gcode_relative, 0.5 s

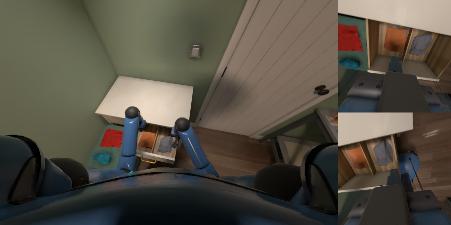R 356 -48 914, 4 4 -100, -18 -98 -5, 0. L 413 206 907, 0 0 -100, -19 -98 0, 0. Base. Head 1 58. Camera 99 1 1649, 53 1 -85, 2 -100 0

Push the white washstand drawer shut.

T1 G91 G1 X-31.4 Y-102.5 Z7.8 A-0.8 B-1.0 C0.1 S0.0
T2 G91 G1 X0.0 Y0.0 Z0.0 A0.0 B0.0 C0.0 S0.4
